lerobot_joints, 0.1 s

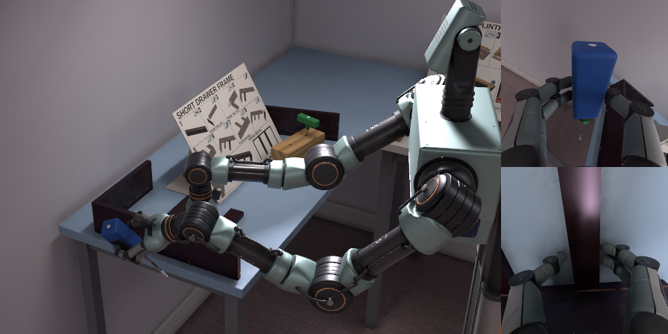R joints 51 -11 43 -8 -96 -152, 642 -130 17, -3 -2 -100, -94 33 2, 52, tips 0 -36 145, 12 33 147, -12 34 146. L joints 36 -4 83 14 -61 106, 769 143 208, 83 -28 -49, -1 -87 49, 35, tips 0 29 146, 12 -23 144, -12 -23 144. Torso joints 736. Base. Camera 264 1552 1270, 13 -85 -51, -99 -15 0
{"right_j1.pos": 50.7, "right_j2.pos": -11.3, "right_j3.pos": 43.1, "right_j4.pos": -8.0, "right_j5.pos": -95.9, "right_j6.pos": -152.3, "right_grip.pos": 41, "right_thumb_x.pos": 0.0, "right_thumb_y.pos": -35.9, "right_thumb_z.pos": 145.3, "right_index_x.pos": 11.5, "right_index_y.pos": 33.3, "right_index_z.pos": 146.5, "right_middle_x.pos": -11.5, "right_middle_y.pos": 33.7, "right_middle_z.pos": 146.5, "left_j1.pos": 36.0, "left_j2.pos": -4.4, "left_j3.pos": 83.5, "left_j4.pos": 14.1, "left_j5.pos": -61.0, "left_j6.pos": 106.0, "left_grip.pos": 28, "left_thumb_x.pos": 0.0, "left_thumb_y.pos": 29.4, "left_thumb_z.pos": 146.2, "left_index_x.pos": 11.5, "left_index_y.pos": -22.8, "left_index_z.pos": 143.9, "left_middle_x.pos": -11.5, "left_middle_y.pos": -22.6, "left_middle_z.pos": 143.9, "t1.pos": 735.8, "forward.pos": 0.0, "left.pos": 0.0, "turn_left.pos": 0.0}

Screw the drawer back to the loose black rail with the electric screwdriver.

{"right_j1.pos": 50.8, "right_j2.pos": -11.2, "right_j3.pos": 42.8, "right_j4.pos": -7.9, "right_j5.pos": -95.8, "right_j6.pos": -152.3, "right_grip.pos": 43, "right_thumb_x.pos": 0.0, "right_thumb_y.pos": -38.0, "right_thumb_z.pos": 145.6, "right_index_x.pos": 11.5, "right_index_y.pos": 33.8, "right_index_z.pos": 146.6, "right_middle_x.pos": -11.5, "right_middle_y.pos": 34.0, "right_middle_z.pos": 146.5, "left_j1.pos": 36.2, "left_j2.pos": -4.5, "left_j3.pos": 83.4, "left_j4.pos": 14.0, "left_j5.pos": -61.0, "left_j6.pos": 106.0, "left_grip.pos": 16, "left_thumb_x.pos": 0.0, "left_thumb_y.pos": -10.9, "left_thumb_z.pos": 127.7, "left_index_x.pos": 11.5, "left_index_y.pos": 8.7, "left_index_z.pos": 128.1, "left_middle_x.pos": -11.5, "left_middle_y.pos": 9.9, "left_middle_z.pos": 127.1, "t1.pos": 735.8, "forward.pos": 0.0, "left.pos": -0.2, "turn_left.pos": 0.0}
